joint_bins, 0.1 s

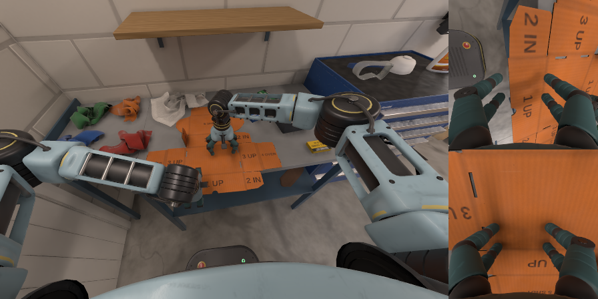R joints 90 16 -102 76 -88 78 150, 515 -40 16, 1 0 -100, 0 100 0, 70, tips 19 -45 131, 19 41 130, -19 41 131, -19 -45 131. L joints 87 34 -105 136 -124 87 107, 346 69 26, 36 0 -93, 93 0 36, 63, tips 19 40 131, 19 -40 131, -19 -39 131, -19 40 131. Torso joints 639. Base. Head -6 52. Camera 125 -8 513, 61 -6 -79, -10 -99 0

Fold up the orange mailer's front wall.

128 128 128 128 128 128 128 164 128 128 128 128 128 128 128 128 128 128 128 128 126 128 126 125 125 126 127 146 128 128 128 128 128 128 128 128 128 128 128 128 128 128 128 128 128 128
